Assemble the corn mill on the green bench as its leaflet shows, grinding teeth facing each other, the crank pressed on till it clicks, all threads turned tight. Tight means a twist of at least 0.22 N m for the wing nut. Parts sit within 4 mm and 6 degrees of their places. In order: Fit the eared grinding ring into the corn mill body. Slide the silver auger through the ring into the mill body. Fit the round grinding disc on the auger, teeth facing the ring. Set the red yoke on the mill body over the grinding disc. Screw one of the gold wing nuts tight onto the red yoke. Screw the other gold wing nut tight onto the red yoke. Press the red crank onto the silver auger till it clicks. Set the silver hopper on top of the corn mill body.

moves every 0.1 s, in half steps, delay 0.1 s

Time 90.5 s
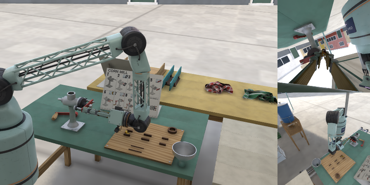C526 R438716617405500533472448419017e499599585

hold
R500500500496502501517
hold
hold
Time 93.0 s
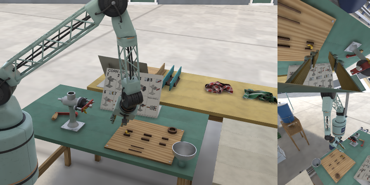C526 R485732616481580557404472506047e477549564

R530512503481520479500
R528512504484518479500
R527510503485518481500
R525510504485516484500
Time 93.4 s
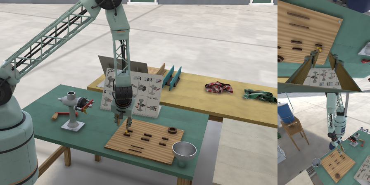C526 R491735616502588548403489524047e471544572

R521506502488512487500
R510504502492506491500
hold
hold
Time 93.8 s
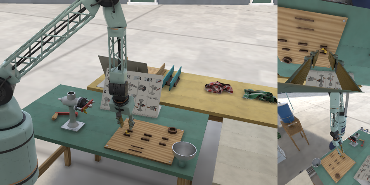C526 R495737616513591540405499533047e469543578

hold
hold
R503508506
R504520510
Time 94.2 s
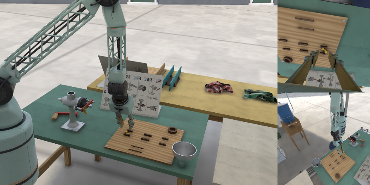C526 R495737616514591540405500533047e468543579

R506536516
R506544519
R506542519
R506534516
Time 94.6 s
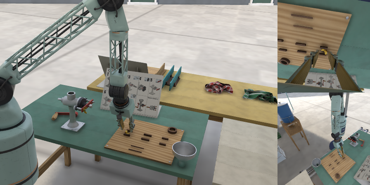C526 R496744619513591540405500533047e473549582

R505524512
R502518509
R501508504
hold
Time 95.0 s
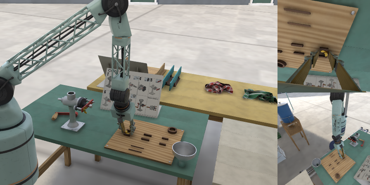C526 R497750622513591540405500532047e476555586

hold
R500500500500500500484
hold
hold
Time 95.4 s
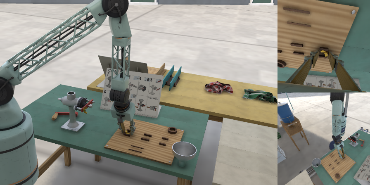C526 R498750622514591540405500533047e477556586

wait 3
R500500500500500500495
hold
hold
R499490499
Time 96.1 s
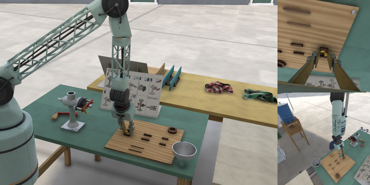C526 R498750622514591540405500532034e477556586

R499476499
R500462503
R505458514
R509474524500500500500
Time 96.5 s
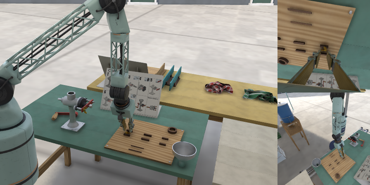C526 R498744623514591540405500533029e473551585

hold
R503502506
hold
R500500500500500500511
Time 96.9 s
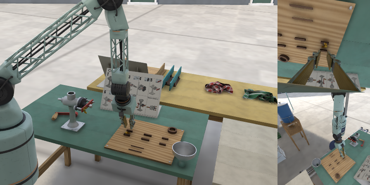C526 R499742626514591540405500533029e471548587

R499508493
R498516486
R498524486
R498528489
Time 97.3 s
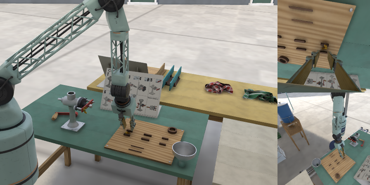C526 R498744624514591540405500533040e472550586

R500528492500502500500
R505524493
R512512495
R519504494
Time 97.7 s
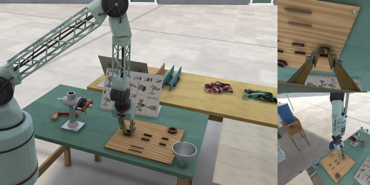C526 R499750622514591540406500533040e476555586

R524500491
R530500489
R535500487
R536500489
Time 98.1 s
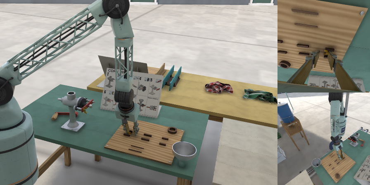C526 R505750620514591540406500533040e478556583

R530500489
R527498491
R517498495
hold
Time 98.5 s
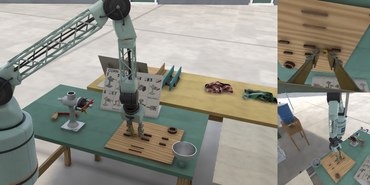C526 R511750618514591540406500533040e479557579

R501500499
hold
hold
hold
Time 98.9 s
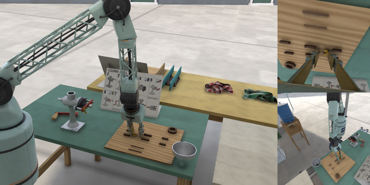C526 R511750618514591540406500533040e480557579

R499488501
R496474501500498500500
R494454500497490497500
R494444500493482495516
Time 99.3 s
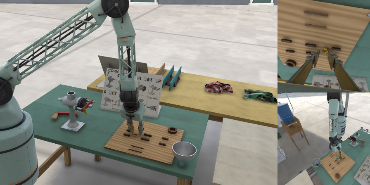C526 R511746618514591540405501532040e478554579

R496452501489470494500
R500472503485458492500
R501488501483452494500
R501492499485452495500
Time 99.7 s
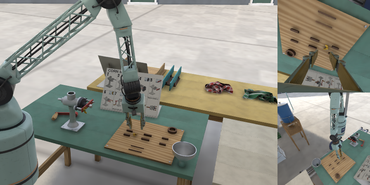C526 R511737618510593534401508506056e470545580

R501496499486454494500
R503500500486456494500
R500500500485454495500
R500500500483454494500
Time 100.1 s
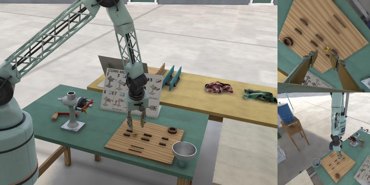C526 R511736618503596527405512470056e469544582

R500502500483452494500
R500502500483450494500
R501502499483450494500
R501500501483450494500
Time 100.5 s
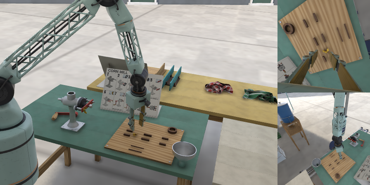C526 R511736618500599516424511435056e467544588

R500500500483450494500
R500500500483450494500
R500500500485456495500
R501500501487466498500
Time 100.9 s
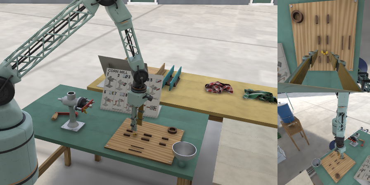C526 R512736618500600505455505411056e465545593

R500502500492478500500
R499500499496490501500
hold
hold
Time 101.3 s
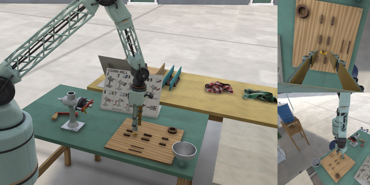C526 R512736618500600500468500405056e464545597

R500510500
R500522500
R501540501
R500550500
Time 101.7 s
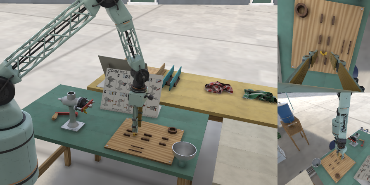C526 R512740618500600500468500405056e466547597

R500548500
R500536500
R500528500
R500522500
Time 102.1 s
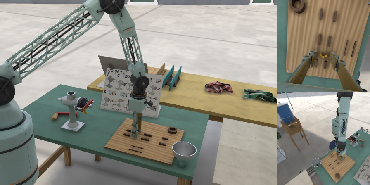C526 R512749618500600500468500405056e471555600

hold
hold
R500500500
R500502500500502500460
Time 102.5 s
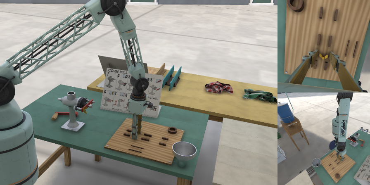C526 R512751618500600500468500405056e472557600

R500500500500502500460
R500500500500500500460
R500500500
hold
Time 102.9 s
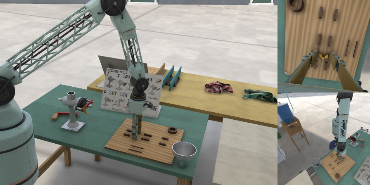C526 R512751618500600500468500405056e472557600

hold
R500500500500500500460
R500500500500500500490
R500498500500500500490
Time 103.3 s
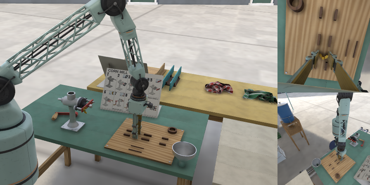C526 R512751618500600500468500405040e472557600

R500492500500500500490
R500482500
R500472500
R500464500
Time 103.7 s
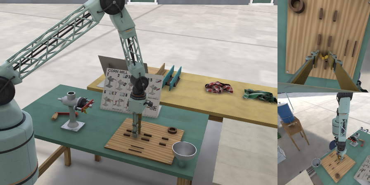C526 R512749618500600500468500405039e471555600

R500468500
R500478500
R500492500
hold
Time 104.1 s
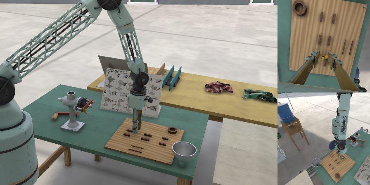C526 R511743617500600500468500405039e468550598

hold
R491494505
R480488510
R462478515
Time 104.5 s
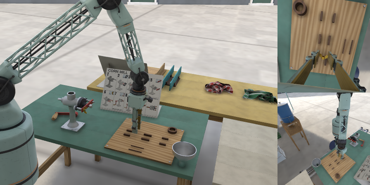C526 R510741619500600500467500405039e466549599

R447470519
R432462527
R424456532
R419456533
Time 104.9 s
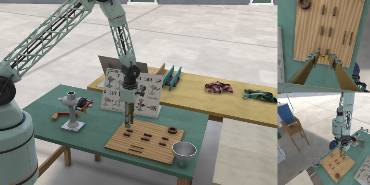C526 R498735623502600500467501405039e459542602

R416454533
R418454534
R419454533
R418456532
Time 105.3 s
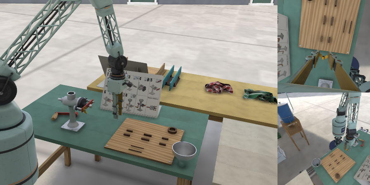C526 R479724631502600500467501405039e444531607

R419456533
R424458532
R428462528
R438474524
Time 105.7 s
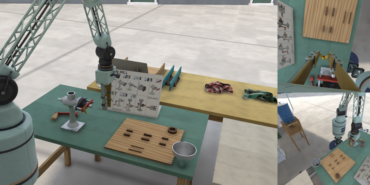C526 R462715638502600500467500405039e428521610

R448482520
R461492517
R471498510
R487502504
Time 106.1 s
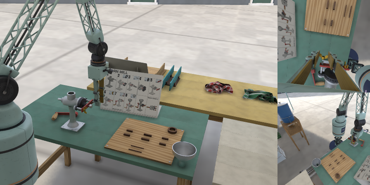C526 R451711642501600500468500405039e419517612

hold
R500500500
hold
hold
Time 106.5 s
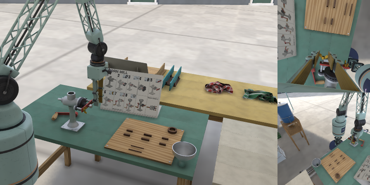C526 R450712642500600500468500405039e419517612

R496498501
R493498504
R493500504
R494500503
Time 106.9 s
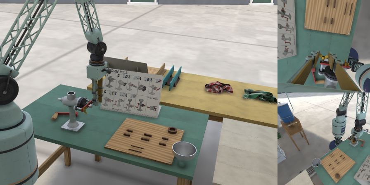C526 R449711643500600500467500405039e418517612

R493500501
R493500501
hold
R499500501
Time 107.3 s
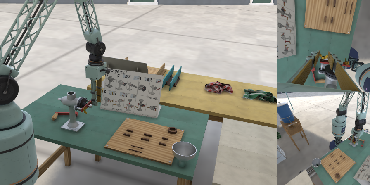C526 R448711643500600500468500405039e417517613

hold
hold
R499500501
R496500501
R493500501
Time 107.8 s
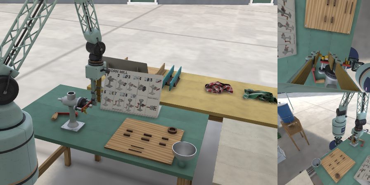C526 R447711643500600500468500405039e417517613

R494500503
R496500501
hold
hold
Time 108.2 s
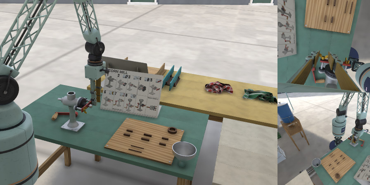C526 R447711643500600500468500405039e416517614

R496500501500500500510
hold
hold
hold
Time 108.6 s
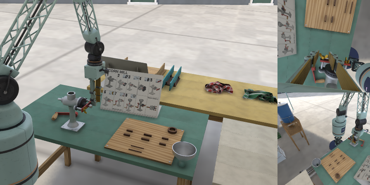C526 R446711644501600500468500405050e416517614

R507500499
R519500494
R533500489501500504500
R545502484502500509500
